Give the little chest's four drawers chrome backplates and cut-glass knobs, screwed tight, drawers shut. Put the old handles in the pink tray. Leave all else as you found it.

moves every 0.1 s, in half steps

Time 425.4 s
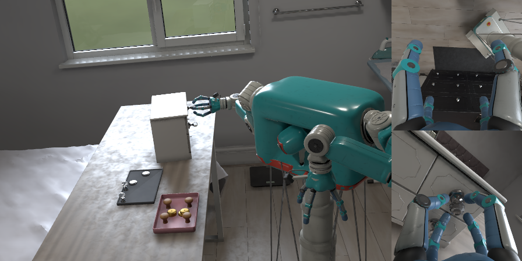C524 R478723816400500493493503600037t500475624i525500623m500525623r475500624e551724751 L570699535502600500431501572126t500573623i573500623m500427623r427500623e635668510

R503498503619500510500
R503498503619500510500
R501500504619500510500t500502500m500499500r501500500
R501500504619500510500t500505498i494500498m500494498r507500498
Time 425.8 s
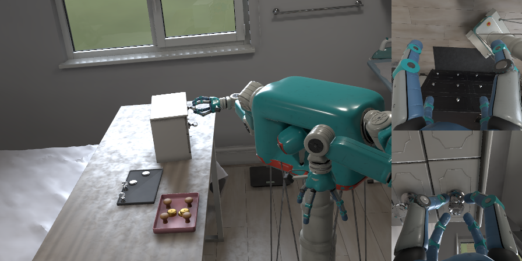C524 R478723816400500493495424565037t500475624i525500623m500525623r475500624e549724751 L570700535502600500431501572126t500573623i573500623m500427623r427500623e635668510

R501500504610500508500t500504500i497500500m500496500r504500500
R501500504567500506500t500505500i495500500m500495500r505500500
Rt500504501i497500501m500497501r504500501
R501500504t500505500i496500500m500496500r504500500
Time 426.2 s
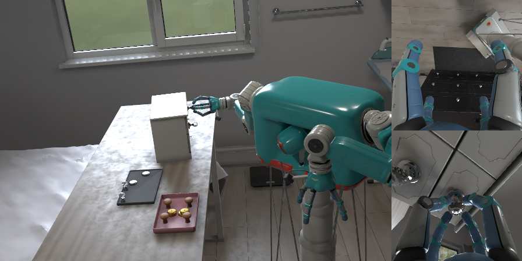C524 R478723816400500493499402519028t500480623i521500623m500521623r480500623e548725751 L570700535502600500431501572126t500573623i573500623m500427623r427500623e635668510

R501500504500500500500t500502499i499500499m500499499r502500499
Rt500505497i494500497m500494497r507500496
Rt500508496i489500495m500489495r512500494
R501498504491500499500t500510495i487500494m500487494r515500493
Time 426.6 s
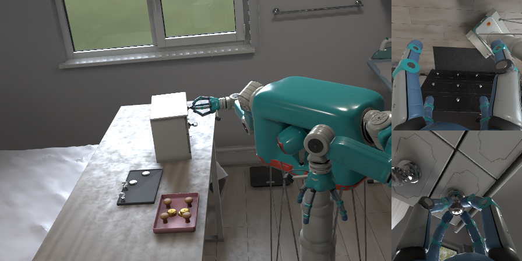C524 R478723816400500493499402520022t500482623i517500622m500517622r482500623e548725751 L570699535502600499431502572126t500573623i573500623m500427623r427500623e635668510

R501498504450500495500
R501500502407500492500t500506497i493500497m500494497r509500496
R501500502386500493500
R501500502382500492500t500507497m500493497r510500496
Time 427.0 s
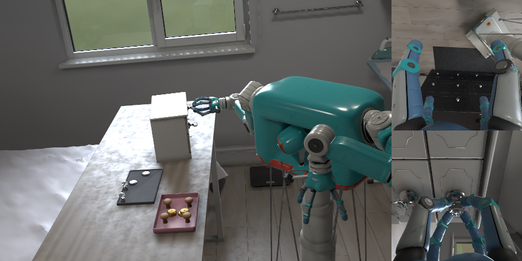C524 R478723816400500493495436577022t500482623i517500622m500517622r482500623e549724751 L570699535502600499431502572126t500573623i573500623m500427623r427500623e635668510

R501500502381500490500t500508497i491500496m500491496r511500495
R501498502381498490500t500509496i490500495m500489495r513500494
R501498502381498490500i489500495e502508493
R501500502381500490500r514500493
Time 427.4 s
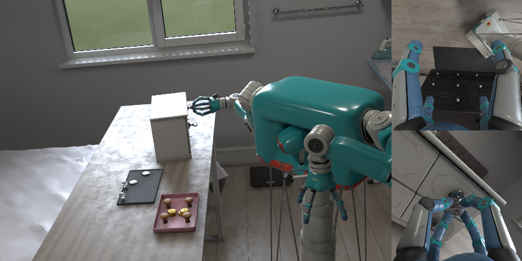C524 R478723816400500493493520598021t500483623i517500622m500517622r483500623e551724751 L570700535502600499431502572126t500573623i573500623m500427623r427500623e635668510

R501500502381500490500
R501498502381500490500
R501500502381500490500
R501500502382500492500
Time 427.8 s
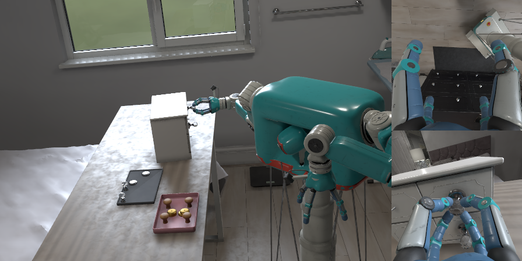C524 R478723816400500493496583556021t500483623i517500622m500517622r483500623e553723752 L570699535502600499431502572126t500573623i573500623m500427623r427500623e635668510

R501500502382500492500
R501500502381498490500
R501500502381498490500
R499500503389500490500t500507497i492500496m500491496r510500495
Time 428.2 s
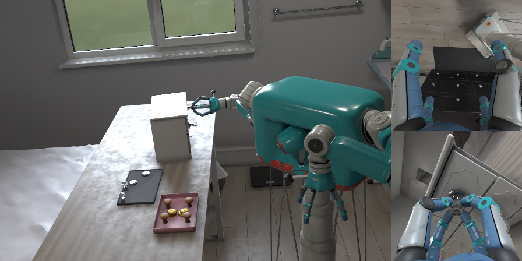C524 R478723816400500493503592462021t500483623i517500622m500517622r483500622e556721753 L570699535502600499431501572126t500573623i573500623m500427623r427500623e635668510

R499500503431500495500t500502499i497500499m500497499r503500499
R501500502483500499500t500499500i501500500m500501500r499500500
R503500503547500504500t500498500i502500500m500502500r498500500
R506498504595500507500t500497500i503500500m500504500r497500500
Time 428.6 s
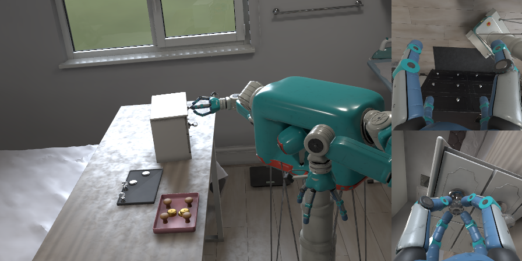C524 R478723816400500493502594466025t500480623i519500622m500519622r481500623e557721753 L570699535502600499431501572126t500573623i573500623m500427623r427500623e635668510

R505498503614500509500t500496500i504500500m500504500r496500500
R504500505619500510500t500495500i506500501m500505501r495500500
R504500505618500508500i504500501
R501500504619500510500i503500501m500503501r497500500
